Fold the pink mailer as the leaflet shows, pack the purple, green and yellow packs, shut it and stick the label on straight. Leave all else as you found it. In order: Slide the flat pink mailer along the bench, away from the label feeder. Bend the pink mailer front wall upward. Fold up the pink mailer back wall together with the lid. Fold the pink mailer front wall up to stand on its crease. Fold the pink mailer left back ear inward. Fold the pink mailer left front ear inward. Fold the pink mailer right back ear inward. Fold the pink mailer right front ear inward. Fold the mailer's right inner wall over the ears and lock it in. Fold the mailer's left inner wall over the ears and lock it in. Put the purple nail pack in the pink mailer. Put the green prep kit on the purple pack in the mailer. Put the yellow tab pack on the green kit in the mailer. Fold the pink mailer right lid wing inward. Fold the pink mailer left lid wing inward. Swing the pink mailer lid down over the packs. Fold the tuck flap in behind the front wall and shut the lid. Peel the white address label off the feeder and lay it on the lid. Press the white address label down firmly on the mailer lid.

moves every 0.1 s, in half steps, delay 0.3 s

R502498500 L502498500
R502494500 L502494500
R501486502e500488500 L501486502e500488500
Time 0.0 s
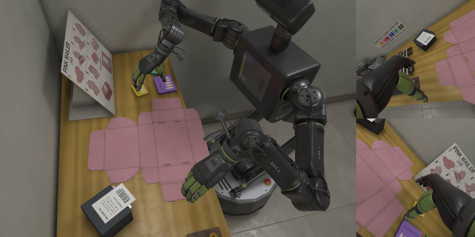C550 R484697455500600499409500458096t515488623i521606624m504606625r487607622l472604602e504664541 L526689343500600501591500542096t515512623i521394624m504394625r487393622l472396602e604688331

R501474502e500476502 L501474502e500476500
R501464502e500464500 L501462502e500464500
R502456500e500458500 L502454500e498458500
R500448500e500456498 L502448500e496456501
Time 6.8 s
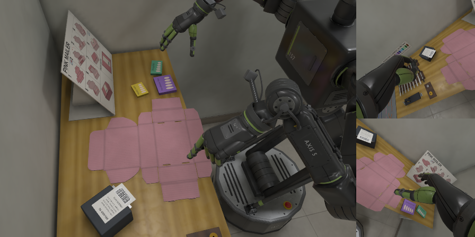C550 R515653458500600499402500480072t577545609i524631610m504633618r486625614l469607601e554620537 L529646338500600501598500520000t532422595i528394624m505460564r490462558l478463555e603644309

Rt494498504i495482515m499487510r499498501l499500499
Rt495483511i491452526m499442522r501468516l501486509
Rt485469512i491424522m501403498r505419507l507448512
Rt473458504i496427509m502411464r507407468l515425486
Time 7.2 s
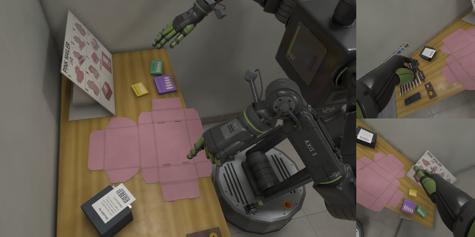C550 R515653458500600499402500480029t561601576i526639602m504652603r483640602l461619590e554620537 L529646338500600501598500520000t532422595i528394624m505460564r490462558l478463555e603644309

Rt469459494i501452498m502451450r505436448l513438461
Rt478472495r503479457l512473458
Rt489487496i500495499m501498488l504496478
Rt494497496i500498499
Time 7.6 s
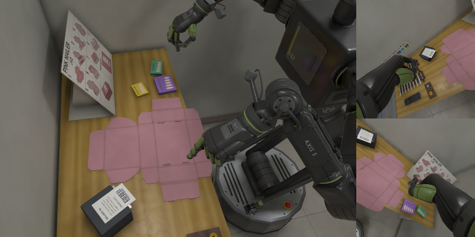C550 R515653458500600499402500480000t540566587i516559627m505549596r489547595l468550593e554620537 L529646338500600501598500520000t532422595i528394624m505460564r490462558l478463555e603644309

Rt497498498l501500498
Rt497499498 L494500501500502500500
Rt499500498i500501501 L478506499498508500500e480516514
Rt499501498i500502501 L460514495498514500500e468526523
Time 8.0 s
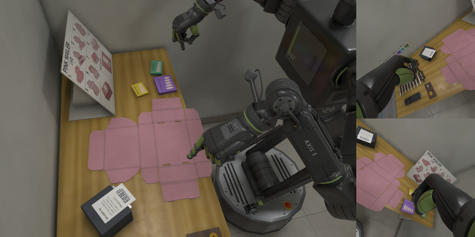C550 R515653458500600499402500480000t523545583i517548625m506544575r490540567l477538561e554620537 L529646338500600501598500520000t532422595i528394624m505460564r490462558l478463555e603644309

L446528494499520498500e462536532
R502498500 L435546495497524495500e453542545
L431566498496528493500e451550554
L430588500494532490500e450556564
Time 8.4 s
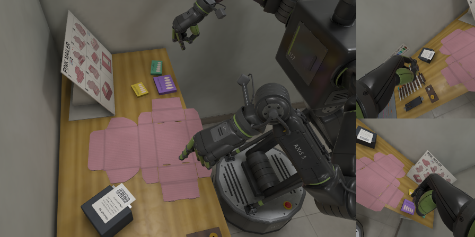C550 R515653458500600499402500480000t521544580i517548625m506543575r490540567l478538560e554621537 L523648337501600500599499512000t532422595i528394624m505460564r490462558l478463555e599647311

L437608508494534488500e455560572
L448624519495534485500e462558577
L464634531496536483500e467556579
L479630538498536483500e477548573
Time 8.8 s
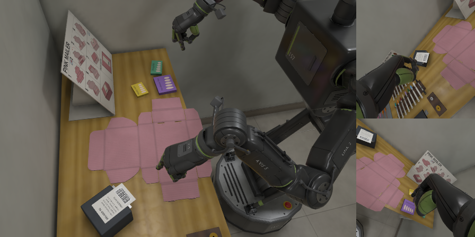C550 R515653458500600499402500480000t521544580i517548625m506543575r490540567l478538560e554620537 L507665337507600496599492490000t532422595i528394624m505460564r490462558l478463555e588658323

L492620541497532485500e485540564
L499596539499526487500e490530553
L505568530500520492500e493522539
L505534515501510496500
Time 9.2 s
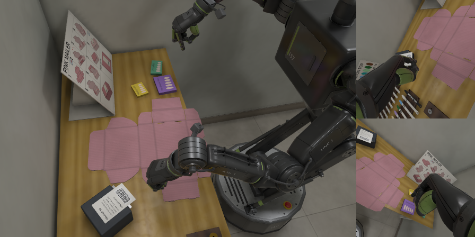C550 R515653458500600499402500480000t521544580i517548625m506543575r490540567l478538560e554621537 L500693344519598491591479464000t532422595i528394624m505460564r490462558l478463555e581669340

L503510505
hold
hold
hold
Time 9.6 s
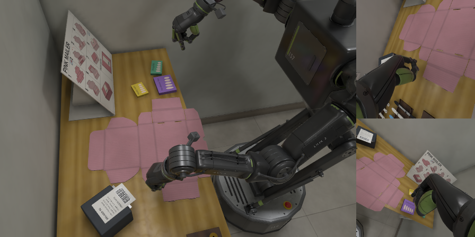C550 R515653458500600499402500480000t521544580i517548625m506543575r490540567l478538560e554620537 L501706349523597488585474454000t532422595i528394624m505460564r490462558l478463555e580674348

hold
L502496499
L504494499
L504494499
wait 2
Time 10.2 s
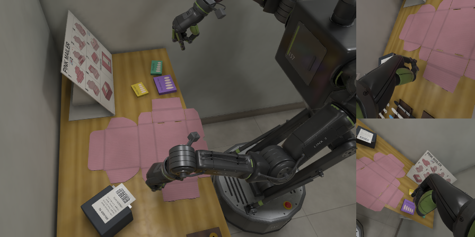C550 R515653458500600499402500480000t521544580i517548625m506543575r490540567l478538560e554620537 L501706349523597488585474454000t532422595i528394624m505460564r490462558l478463555e580674348

hold
R500498498
R494500492500496500500
R483504486500490500500e490518491
R472508479500484500500e485530486
R461516473500480500500e480538479
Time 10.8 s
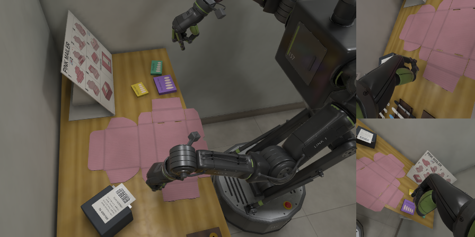C550 R514653458500600499402500480000t521544580i517548625m506543575r490540567l478538560e554620536 L501706349523597488585474454000t532422595i528394624m505460564r490462558l478463555e580674348

R452522468498476501500e480548473 L502498500500502500500e500498502
R444532469498474501500e480560471
R437544471498474501500e481566465
R434558476497474503500e488578464
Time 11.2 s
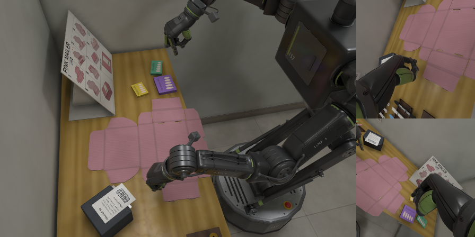C550 R506656453501600499406500467000t521544580i517548625m506543575r490540567l478538560e551626533 L501706349523597488585474454000t532422595i528394624m505460564r490462558l478463555e580675348

R436570483497476503500e496584466
R440586492497480503500e502586466
R446598502498482501500e510586467
R456606512500484502500e515582469
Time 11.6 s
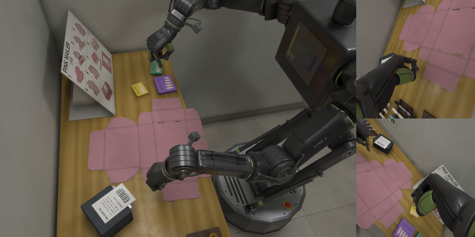C550 R492668447500600498414499449000t521544580i517548625m506543575r490540567l478538560e547640526 L501706349523597488585474453000t532422595i528394624m505460564r490462558l478463555e580674348

R467606517502488500500e521574472
R479600520502492500500e522564476
R490588518502494500500e521554480
R496568516502496500500e518538486
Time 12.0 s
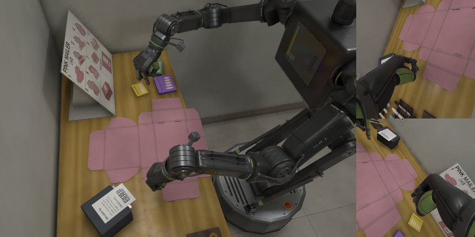C550 R480690448499600498422498438000t521544580i517548625m506543575r490540567l478538560e549658519 L501706349523597488585474453000t532422595i528394624m505460564r490462558l478463555e580675348

R499542512502496500500e510522490
R501516506
R502502500
R502496499
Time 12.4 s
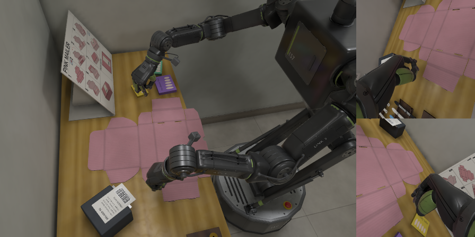C550 R478707452500600499425500434000t521544580i517548625m506543575r490540567l478538560e554670515 L501706349523597488585474453000t532422595i528394624m505460564r490462558l478463555e580674348

hold
hold
hold
hold
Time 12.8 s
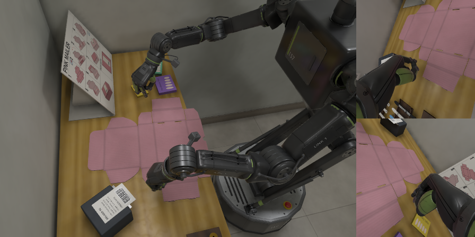C550 R478709453500600500425500434000t521544580i517548625m506543575r490540567l478538560e554671515 L501706349523597488585474453000t532422595i528394624m505460564r490462558l478463555e580674348

R504494501
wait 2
R502504500 L502504500
R498534500 L500532500
R496564499 L498564501
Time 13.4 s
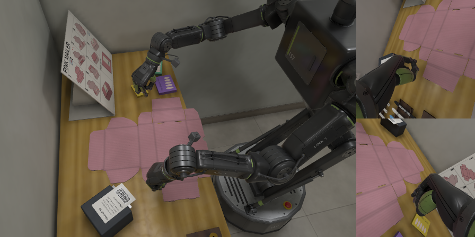C550 R478708453500600500425500434000t521544580i517548625m506543575r490540567l478538560e554671515 L501706349523597488585474453000t532422595i528394624m505460564r490462558l478463555e580674348

R496572499 L498572501500498500500
R496562499 L500564502
R498546501500500500500 L501546502
R502530500 L502528500
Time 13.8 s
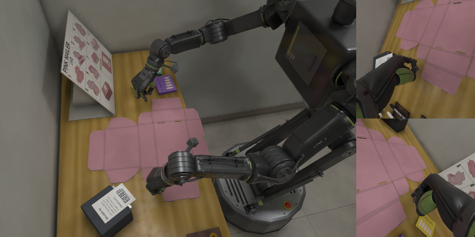C550 R477718453500600500425500434000t521544580i517548625m506543575r490540567l478538560e555674513 L500715349523596488585474454000t532422595i528394624m505460564r490462558l478463555e581676349

R504512501 L502512500
hold
Li500496498
Li500496497
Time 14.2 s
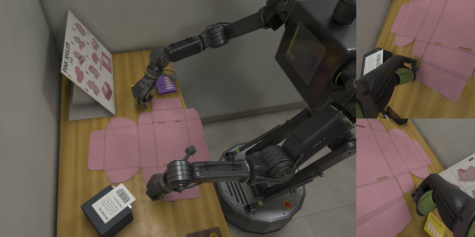C550 R476728453500600500425500433000t521544580i517548625m506543575r490540567l478538560e557677510 L500725349523597488585474454000t532422595i528394624m505460564r490462558l478463555e582678351

Li500495497
Li501495496
R502500499 L502502499
R502504499 L502506499i501496495
R502506499 L502508500i501496495
L504506501i500495496
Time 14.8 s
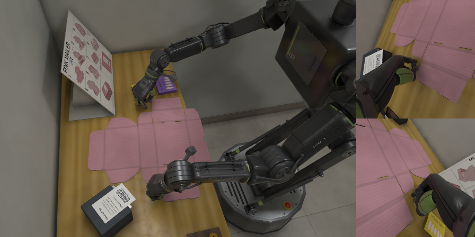C550 R476728453500600500425500434000t521544580i517548625m506543575r490540567l478538560e557677511 L500725349523597488585474454000t532422595i528392623m505460564r490462558l478463555e582678351

R500500500 Li500496498
L502502500
R502500500 Li500499501
R502502500i499501500
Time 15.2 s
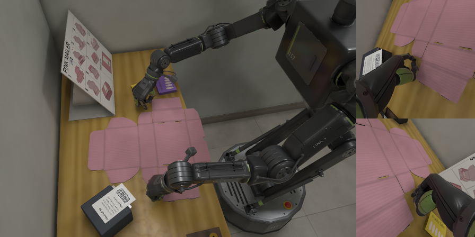C550 R477728453500600500425500434000t521544580i518548625m506543575r490540567l478538560e557677510 L500726349522597488585475454000t532422595i529390618m505460564r490462558l478463555e582679351

R502508500 Li500499501
R502510500 Li500499501
Ri500499500
Ri499500500 Li500500501
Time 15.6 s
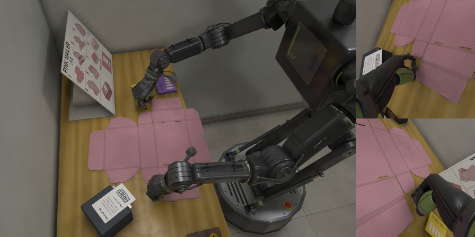C550 R476728453500600500425500434000t521544580i517547624m506543575r490540567l478538560e557677510 L500726349522597489585475454000t532422595i529389619m505460564r490462558l478463555e582679351

hold
Ri499503501 Li500498500
R507506504i499503501 L508502500i500500501
R516504504 L520500501
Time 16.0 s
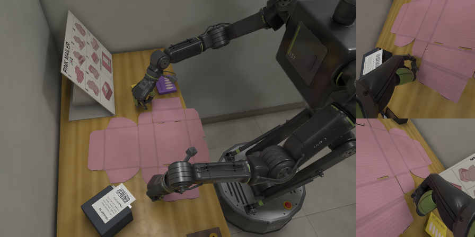C550 R476729453500600500425499434000t521544580i518545624m506543575r490540567l478538560e557677510 L500725349522597489585475454000t532422595i529389620m505460564r490462558l478463555e582678351

R521502505i499503501 L534498504
R523500505 L546496506499496498500
R526498504502498500500 L556496507499492498500
R528498502500494500500 L564498507498490500500
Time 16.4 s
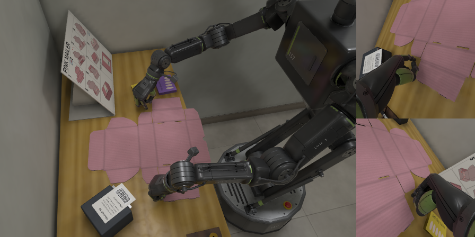C550 R477728453500600499425499434000t521544580i517548625m506543575r490540567l478538560e557678511 L502725349522597489585475454000t532422595i529387621m505460564r490462558l478463555e584680350

R533496501500490500500 L570498510498490500500
R535496498500486500500i500499500 L572498510500488498500i500501500
R536498496500484500500 L570498510500488498500
R537498498500484500500i500498500 L570498510500488500500i500501500
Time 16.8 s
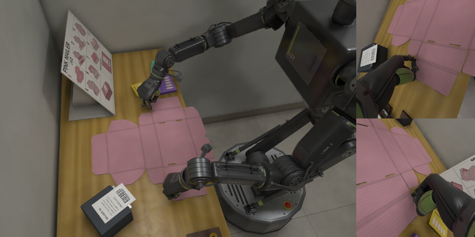C550 R483728454500600500427500431000t521544580i517550625m506543575r490540567l478538560e560679514 L515725351523597489588475459000t532422595i529389621m505460564r490462558l478463555e594688349

R535496500500488500500 L559498510500492500500i500501500
R532496505 L541500509500496498500
R515484499500494500500 L526482510500498500500
R493460488500486500500 L517448514501500504500
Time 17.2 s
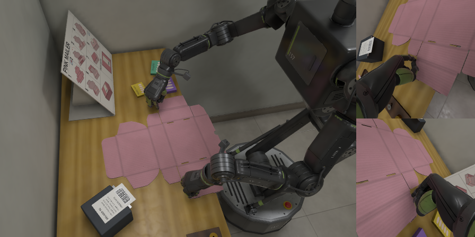C550 R491728453500600500436500423000t521544580i517549625m506543575r490540567l478538560e563679519 L530725353523597491591475467000t532422595i529390621m505460564r490462558l478463555e609696348

R483454476498478501500 L528444529505500513500e518512510
R491472469498468501500 L556472552507500522500e566530527
R499490467498464501500 L577496567509502525500e603536536
R501494467497462503500 L582500572510502527500e618528542
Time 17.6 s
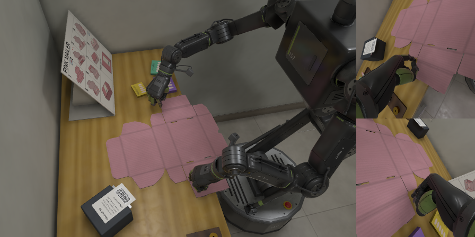C550 R492723452499600500442500418000t521544580i517547624m506543575r490540567l478538560e563678520 L535718356520598492592478468000t532422595i529390621m505460564r490462558l478463555e614698348

R501498467497462503500 L580502572510500527500e627520548
R499498467498464501500 L578504571510500527500e631508553
R499498467498464501500 L576506573510502529500e638492559
R501496467497462503500 L573508574510502529500e643474558
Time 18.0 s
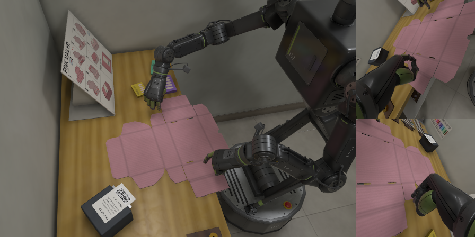C550 R491721444498600498466498406000t521544580i517547624m506543575r490540567l478538560e557676514 L551716371501600500594499467000t532422595i529390621m505460564r490462558l478463555e634704355

R501496467497462503500 L562514580510500529500e633456537
R501498467498462501500 L545524588510500529500e612450532
R499498467498462501500 L530532593511502531500e584456528
R499498467497462503500 L517538594511500531500e556468523
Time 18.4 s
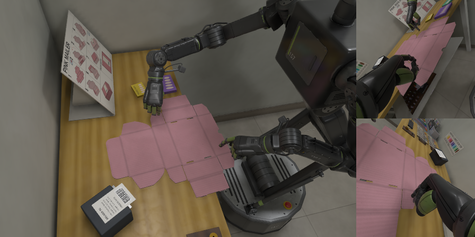C550 R490721437498600496494496400000t521544580i517547624m506543575r490540567l478538560e552674505 L566718388479597507592522468000t532422595i529390621m505460564r490462558l478463555e664703367

R499504469499466504500 L511540595509500531500e533478526
R499514471500468502500 L509540596511502531500
R501526480498476501500 L505550585512502529500
R502536490 L498568563510500529500
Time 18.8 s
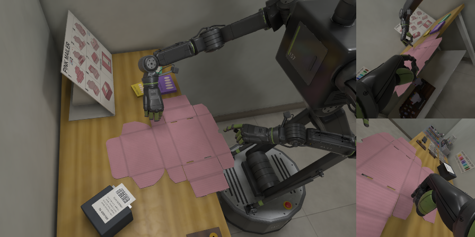C550 R490721430498600494522495403000t521544580i517547624m506543575r490540567l478538560e547669493 L571725408458589514585545471000t532422595i529390621m505460564r490462558l478463555e683693373

R502532499500498500500 L486576534510500527500
L473576508507500522500
L460560489505500513500
R500502500 L446532484
